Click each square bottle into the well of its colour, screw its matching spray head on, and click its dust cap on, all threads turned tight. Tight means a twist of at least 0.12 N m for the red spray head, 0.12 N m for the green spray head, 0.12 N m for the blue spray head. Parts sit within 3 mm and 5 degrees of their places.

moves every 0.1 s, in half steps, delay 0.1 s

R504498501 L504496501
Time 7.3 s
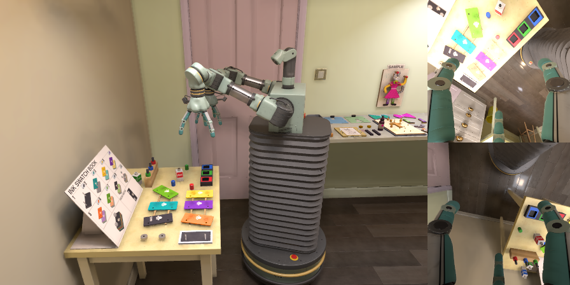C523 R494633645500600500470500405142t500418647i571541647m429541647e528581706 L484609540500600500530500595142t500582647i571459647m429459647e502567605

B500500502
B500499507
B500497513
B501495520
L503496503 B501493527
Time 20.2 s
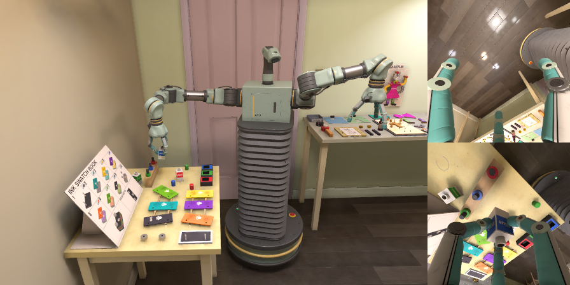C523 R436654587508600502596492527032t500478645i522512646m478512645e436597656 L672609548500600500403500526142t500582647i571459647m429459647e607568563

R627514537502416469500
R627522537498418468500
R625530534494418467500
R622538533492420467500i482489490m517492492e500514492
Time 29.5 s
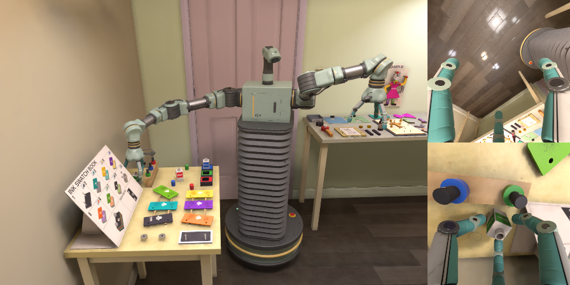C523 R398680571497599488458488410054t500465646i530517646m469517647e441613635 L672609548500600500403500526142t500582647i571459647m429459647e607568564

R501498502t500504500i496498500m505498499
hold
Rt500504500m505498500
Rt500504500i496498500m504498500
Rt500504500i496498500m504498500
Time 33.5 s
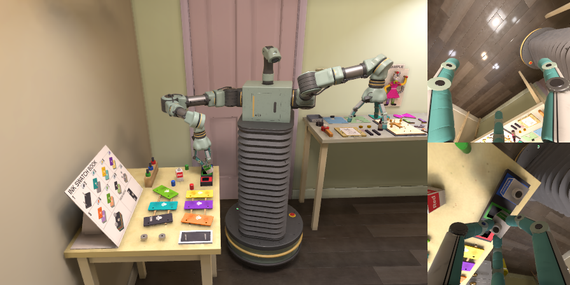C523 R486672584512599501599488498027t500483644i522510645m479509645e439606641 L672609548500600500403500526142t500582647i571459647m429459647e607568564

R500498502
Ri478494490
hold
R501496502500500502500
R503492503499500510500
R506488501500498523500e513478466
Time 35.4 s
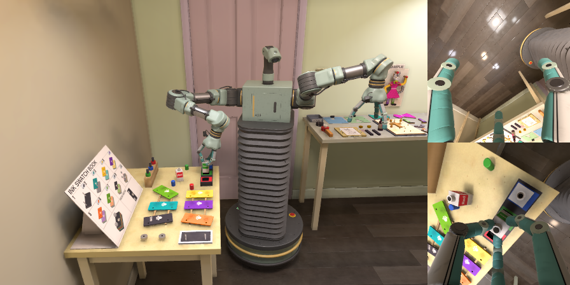C523 R487669584466594502594534500027t500483644i522510645m479510646e451595619 L672609548500600500403500526142t500582647i571459647m429459647e607567563

Rt500506497i477494490m523494489
R501500502
hold
Ri477494489m524495489
hold
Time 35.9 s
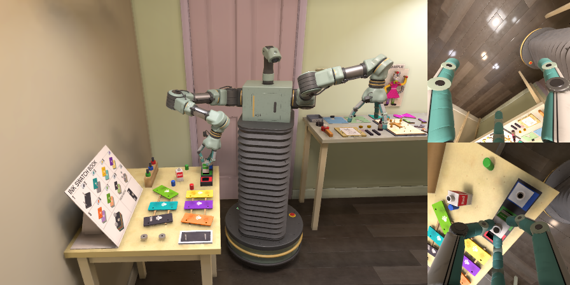C523 R487670584466594502594534500027t500483644i522511646m479510646e451595619 L672609548500600500403500526142t500582647i571459647m429459647e607567563

hold
R501500502500500498500m523495489
R500504502499498496500
R500508502t500505498
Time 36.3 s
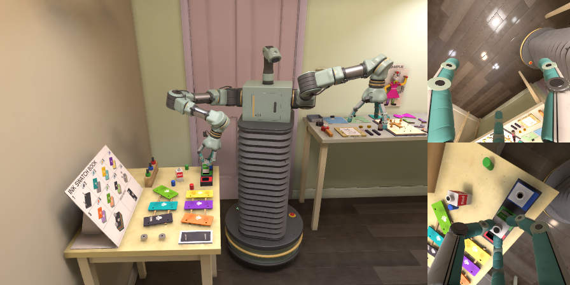C523 R487670584467594502594533500027t500483644i522511646m479510646e450595620 L672609548500600500403500526142t500582647i571459647m429459647e607567563

R500512502
R500516502
R500520502
R501520502
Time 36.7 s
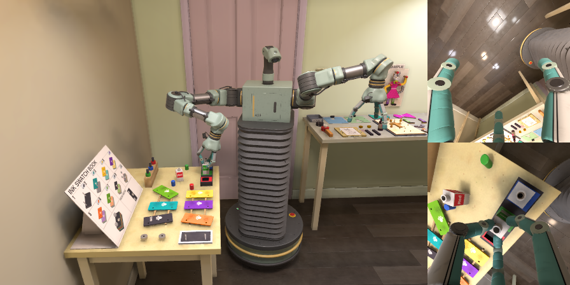C523 R487673584468595501595532501027t500483644i522511646m479510646e450597620 L672609548500600500403500526142t500582647i571459647m429459647e607567563

R501516502
R502510500
hold
hold
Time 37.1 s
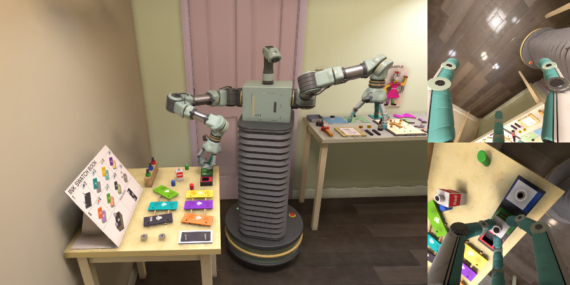C523 R487676584468595501595532501027t500483644i522511646m479510646e450599620 L672609548500600500403500526142t500582647i571459647m429459647e607567563

hold
R501498502t500504499i483494493m517494493
Rt500501500i494498498m506499498
R501500502t500499500i501500500m500501500
R500498502499500496500t500498500i502502500m498502500
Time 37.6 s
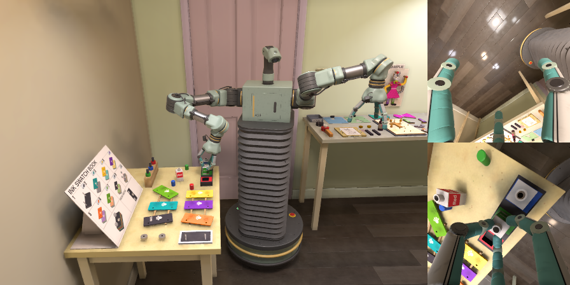C523 R487676584468595501595532501029t500482644i523511646m478510646e450599619 L672609548500600500403500526142t500582647i571459647m429459647e607567563

R497496503500500475500t500497500i502502500m498502500
R493492504499502454500t500495500i503503500m497503500
R489492503497504448500t500486501i507506500m493506500
R491494504495504453500t500483502i506505500
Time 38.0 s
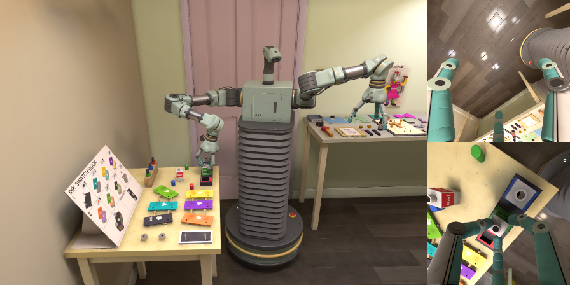C523 R487675584487599501599513500039t500476644i527514646m474513646e444603630 L672609548500600500403500526142t500582647i571459647m429459647e607567563

R493506502497502470500t500483502i503503500m496504500
R500514502t500493501
R502514500t500500501
Ri500501500
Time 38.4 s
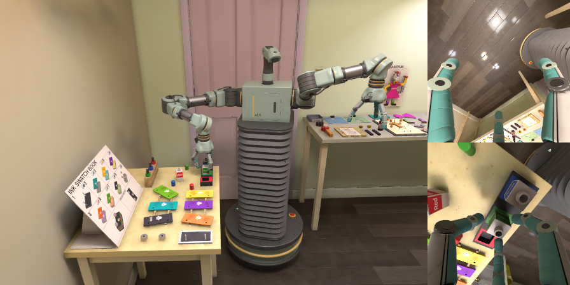C523 R486677584500600500600500499055t500462646i530517646m470517646e441606636 L672609548500600500403500526142t500582647i571459647m429459647e607568563

Rt500503500
hold
Rt500501500
hold
